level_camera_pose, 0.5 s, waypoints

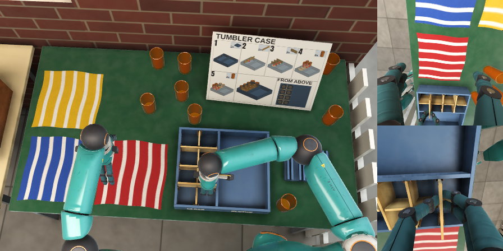R 51 1364 269, -1 100 -5, -5 -5 -100, 0, tips 0 -8 145, 12 10 146, -12 9 146. L -263 1233 324, -1 100 0, 5 0 100, 126, tips 0 75 145, 12 -74 147, -12 -74 147. Base. Camera 1461, -1 94 34, 100 1 0
R513841317499600495495495400000t500500500i500500500m500500500 L434808331499600500505500600126t500500500i500500500m500500500 B500500500

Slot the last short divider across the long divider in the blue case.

R513844317499600495495495400000t500519489i500485493m500483491
